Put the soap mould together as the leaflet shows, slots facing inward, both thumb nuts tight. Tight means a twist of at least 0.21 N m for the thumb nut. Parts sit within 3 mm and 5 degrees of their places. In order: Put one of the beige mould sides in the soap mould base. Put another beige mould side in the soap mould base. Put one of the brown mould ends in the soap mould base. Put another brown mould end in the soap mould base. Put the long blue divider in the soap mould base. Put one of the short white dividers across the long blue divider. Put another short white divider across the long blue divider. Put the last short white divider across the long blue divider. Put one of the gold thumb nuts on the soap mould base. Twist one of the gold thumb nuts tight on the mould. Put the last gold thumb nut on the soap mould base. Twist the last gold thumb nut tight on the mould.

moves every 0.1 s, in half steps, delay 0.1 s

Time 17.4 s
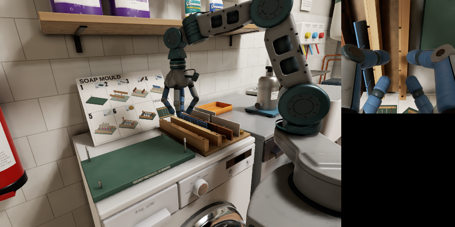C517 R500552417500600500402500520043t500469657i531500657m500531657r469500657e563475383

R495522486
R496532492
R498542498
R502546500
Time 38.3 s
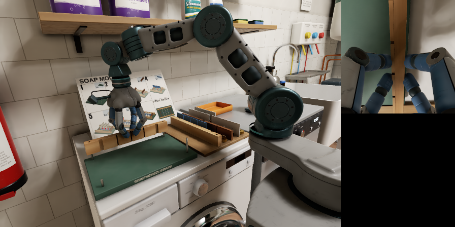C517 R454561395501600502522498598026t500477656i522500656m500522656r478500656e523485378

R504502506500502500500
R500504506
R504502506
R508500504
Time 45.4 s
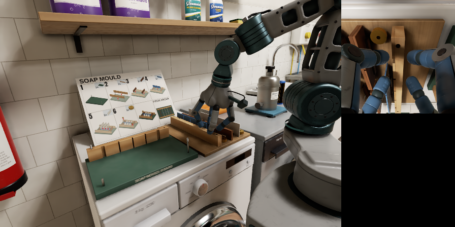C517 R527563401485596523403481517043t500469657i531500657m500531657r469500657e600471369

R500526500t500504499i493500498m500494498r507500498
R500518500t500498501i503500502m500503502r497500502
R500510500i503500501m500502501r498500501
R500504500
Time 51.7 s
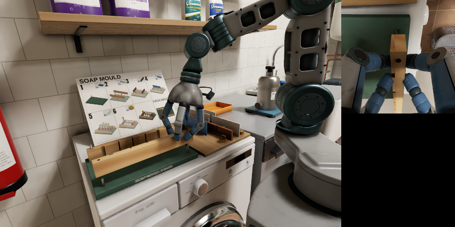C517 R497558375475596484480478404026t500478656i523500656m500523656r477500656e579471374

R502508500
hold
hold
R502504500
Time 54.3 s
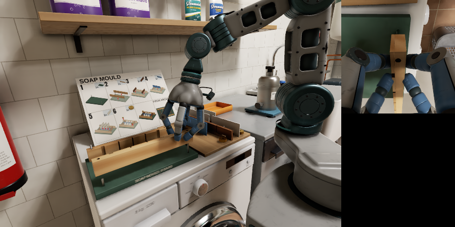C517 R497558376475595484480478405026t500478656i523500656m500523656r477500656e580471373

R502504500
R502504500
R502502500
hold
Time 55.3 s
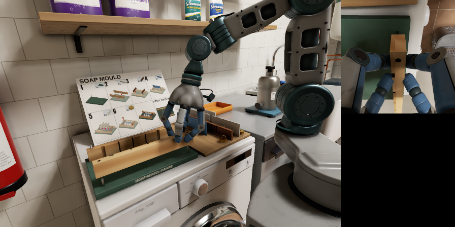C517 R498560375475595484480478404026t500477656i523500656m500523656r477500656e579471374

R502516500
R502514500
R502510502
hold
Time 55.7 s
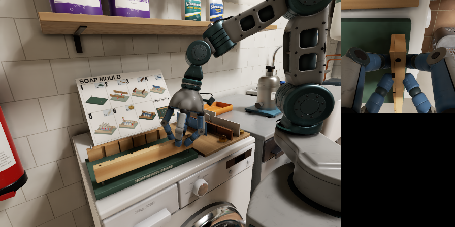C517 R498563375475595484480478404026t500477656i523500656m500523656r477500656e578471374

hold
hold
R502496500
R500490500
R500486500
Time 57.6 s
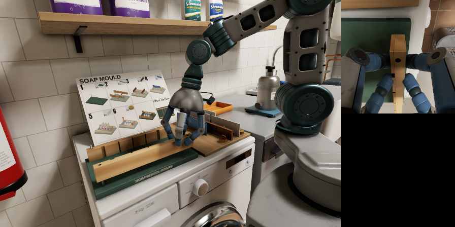C517 R498562375475595484480479404026t500477656i522500656m500523656r477500656e579471374

hold
R498500500500500500500
R498500502
R498500504
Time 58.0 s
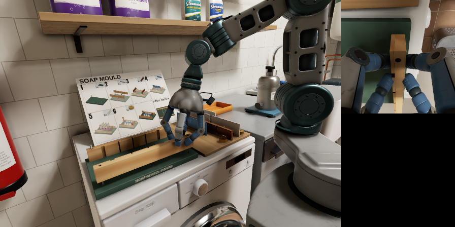C517 R497562375475596484480479404026t500477656i522500656m500522656r477500656e578471374

R502502502
R502504500
R502504500
R502504500
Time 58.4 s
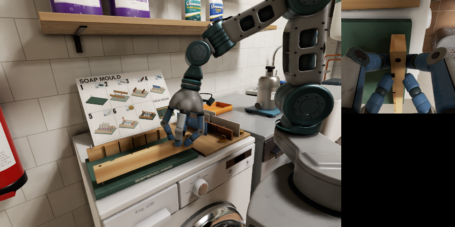C517 R498563375475596484480479404026t500477656i522500656m500522656r477500656e578471374

hold
hold
hold
R502508500
R502516500
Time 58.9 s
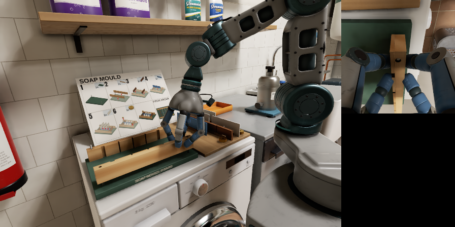C517 R498564375475596484480479404026t500477656i522500656m500522656r477500656e577471374

R502520500
R502518500
hold
hold
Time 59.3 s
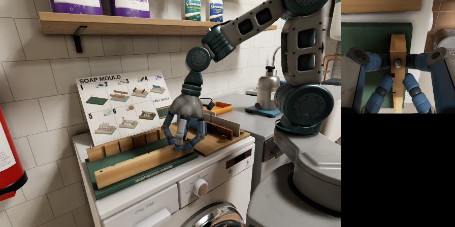C517 R498567375475596484480479404026t500477656i522500656m500522656r477500656e576471374

R502500500
hold
R502500500500500500500t500516493i472500484m500470482r529500482
Rt500505498i490500496m500489495r511500495
Rt500499500i501500500m500501500r499500500
Rt500497500i503500500m500503500r497500500
Rt500495500i505500500m500505500r495500500
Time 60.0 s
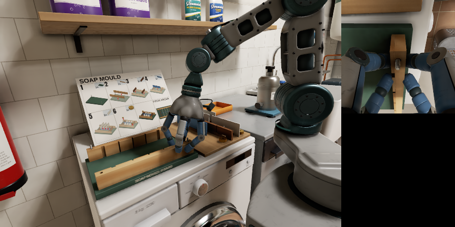C517 R498568375475596485480479404028t500476656i524500657m500524656r476500657e576471374

Rt500493500i507500500m500507500r493500500
Rt500492500i508500500m500508500r492500500
Rt500495501i505500501m500505501r494500501
R498498500t500498501r498500501
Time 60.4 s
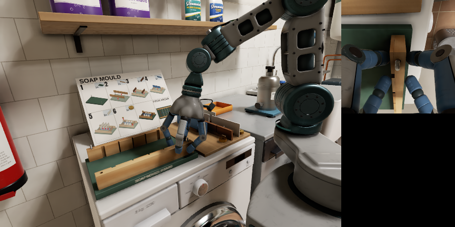C517 R498568375475596484480479404043t500469656i531500657m500531657r469500657e576471374

R498490500
R500476500
R502460502500502500500
R502450508502506500500
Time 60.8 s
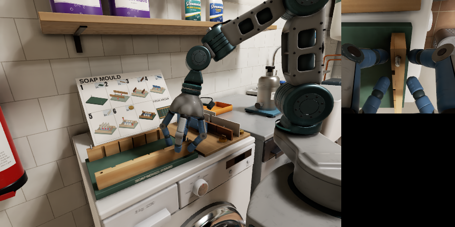C517 R498564375475596484480479404047t500467657i533500658m500533657r467500658e578471374

R508446526506516502500
R513450543508530502500
R522466563508546504500
R527482582508556504500
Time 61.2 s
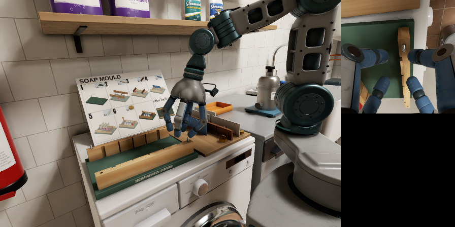C517 R500553382472596493464483408047t500467657i533500658m500533658r467500658e587471371

R532492598504566504500
R535498608500572502500
R535500614494576498500e493500510
R535500618488576495500e476502526
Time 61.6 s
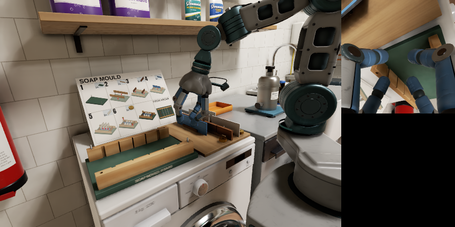C517 R507552404471595509425483437047t500467657i533500658m500533658r467500658e589471371

R535502616483574489500
R531502612481572485500
R526508601481566481500
R523514587481556479500
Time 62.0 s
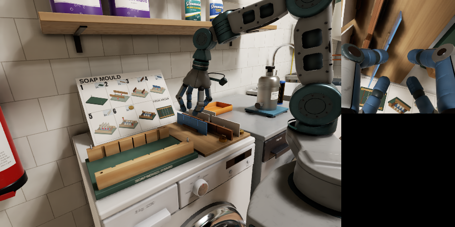C517 R514552426483598509403485482047t500467657i533500658m500533658r467500658e582472378

R518524567485542481500
R511530547489530485500
R508526526495518490500
R503520510
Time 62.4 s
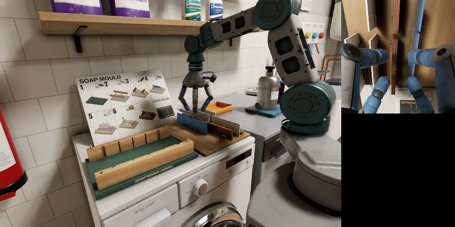C517 R519557441498600500401498517047t500467657i533500658m500533658r467500658e569476391

R500510500
hold
hold
hold
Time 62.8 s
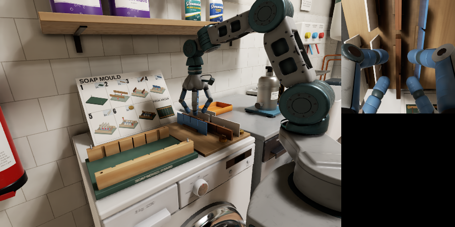C517 R519559442500600500402500520047t500467657i533500658m500533658r467500658e568477392

Rt500505500i495500500m500495500r506500500
hold
Rt500505500i495500500m500495500r506500500
Rt500505500i495500500m500495500r504500500
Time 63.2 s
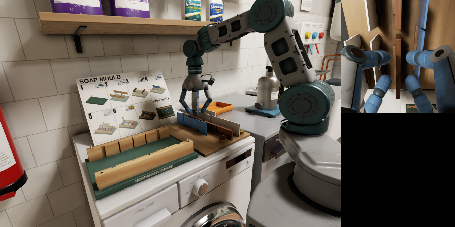C517 R519559442500600500402500519039t500471657i529500658m500529658r472500658e568477392

Rt500506498i491500497m500491497r509500497
Rt500502500i497500500m500497500r502500500
R500504500t500505498i492500497m500492497r509500497
R500512502t500499501i502500501m500502501r497500501
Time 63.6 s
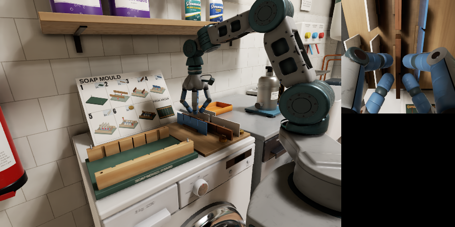C517 R519560442500600500402500519028t500476657i523500656m500523656r478500657e568477392

R502524502r497500501
R502532502
R502534500
R500528500
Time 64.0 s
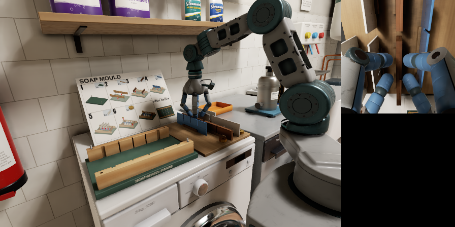C517 R519566443500600500402500519030t500475657i525500657m500525657r475500657e567478393

R500520500
R500514500
hold
R500502500
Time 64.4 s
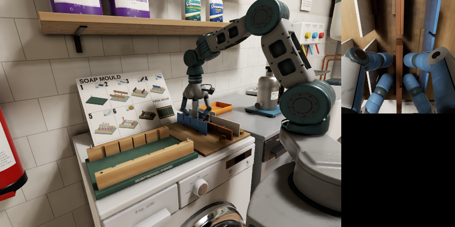C517 R519569443500600500402500519030t500475657i525500657m500525657r475500657e566479394

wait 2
Rt500505500i496500500m500496500r505500500
hold
Rt500505500i496500500m500496500r505500500
Rt500505500i496500500m500496500r505500500
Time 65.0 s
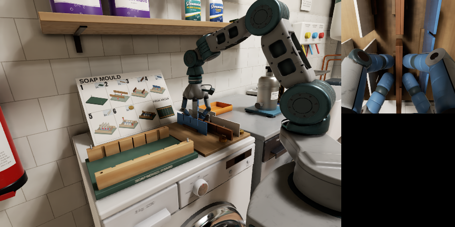C517 R519569443500600500402500519023t500479657i522500657m500522657r479500658e566479394

Rt500505500i496500500m500496500r505500500
Rt500505500i496500500m500496500r505500500
Rt500501499i499500499m500499499r502500499
Rt500510494i484500491m500484491r516500491
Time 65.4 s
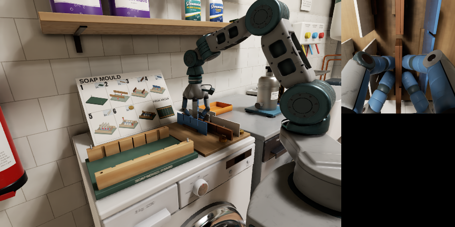C517 R519569443500600500402500519018t500483658i520500658m500520658r483500658e566479394

Rt500520487i470500480m500470480r529500480
Rt500525483i462500472m500462472r537500472
R500494500i464500474m500464474
R502482500t500522486i465500475m500465475r534500474
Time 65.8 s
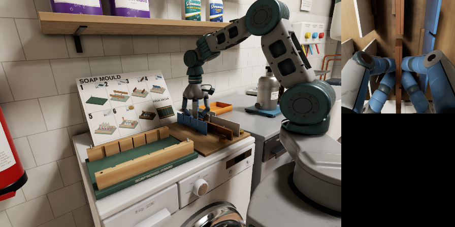C517 R519569443500600500402500519012t500486655i517500655m500517656r486500656e566479394

R500466498
R500450498
R493440488
R486436473
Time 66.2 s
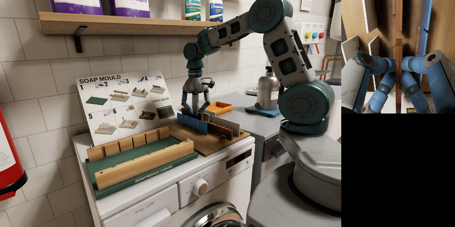C517 R519559442499600500402499520012t500486655i517500656m500517656r486500656e568477391

R477442453
R468454436500502500500
R461470420
R456486411
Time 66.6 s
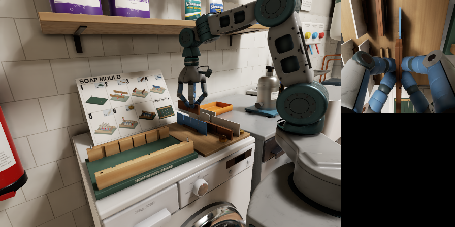C517 R512549429499600501402499520012t500486655i517500656m500517656r486500656e569473384

R452496403500502500500
R450500399
R450500399
R452500403498502500500
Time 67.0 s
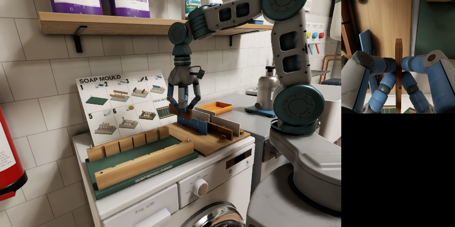C517 R502548407499600501402499521012t500486655i517500656m500517656r486500656e567472378

R456504411
R461510418500502500500
R468518434
R475526451
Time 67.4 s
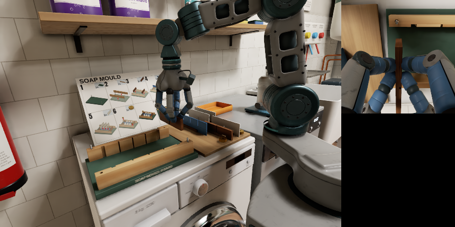C517 R494550391500600502403499523012t500486655i517500656m500517656r486500656e564471375

R484526469
R493522486
R498514496
hold
